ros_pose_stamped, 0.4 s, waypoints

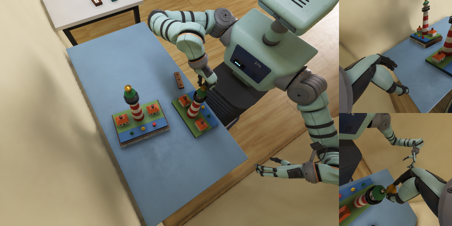R 415 -29 317, -1 0 -100, -16 99 0, 13, tips 12 20 104, 13 53 105, 5 38 53. L 413 334 220, -13 -41 -90, -96 30 0, 59, tips 12 -4 104, 18 -76 105, 4 -75 105. Base. Camera 749 113 819, -29 -27 -92, -76 65 5
right_pose: {position: {x: 0.4152, y: -0.0289, z: 0.3167}, orientation: {x: 0.078, y: -0.997, z: -0.001, w: 0.004}}
right_gripper: {position: 0.0127}
right_thumb: {thumb_x: 0.0125, thumb_y: 0.0201, thumb_z: 0.1041}
right_index: {index_x: 0.0127, index_y: 0.0530, index_z: 0.1055}
right_middle: {middle_x: 0.0055, middle_y: 0.0378, middle_z: 0.0527}
left_pose: {position: {x: 0.4126, y: 0.3341, z: 0.2201}, orientation: {x: 0.579, y: -0.785, z: 0.132, w: 0.179}}
left_gripper: {position: 0.0593}
left_thumb: {thumb_x: 0.0122, thumb_y: -0.0036, thumb_z: 0.1045}
left_index: {index_x: 0.0178, index_y: -0.0755, index_z: 0.1054}
left_middle: {middle_x: 0.0035, middle_y: -0.0753, middle_z: 0.1051}
base: {forward: 0.0000, left: 0.0000, turn_left: 0.000}

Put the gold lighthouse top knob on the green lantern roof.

right_pose: {position: {x: 0.4082, y: -0.0297, z: 0.3083}, orientation: {x: 0.078, y: -0.997, z: -0.005, w: 0.004}}
right_gripper: {position: 0.0000}
right_thumb: {thumb_x: 0.0133, thumb_y: 0.0339, thumb_z: 0.1004}
right_index: {index_x: 0.0146, index_y: 0.0394, index_z: 0.1006}
right_middle: {middle_x: 0.0054, middle_y: 0.0373, middle_z: 0.0534}
left_pose: {position: {x: 0.4123, y: 0.3340, z: 0.2203}, orientation: {x: 0.579, y: -0.785, z: 0.132, w: 0.178}}
left_gripper: {position: 0.0596}
left_thumb: {thumb_x: 0.0122, thumb_y: -0.0034, thumb_z: 0.1045}
left_index: {index_x: 0.0177, index_y: -0.0752, index_z: 0.1054}
left_middle: {middle_x: 0.0036, middle_y: -0.0752, middle_z: 0.1051}
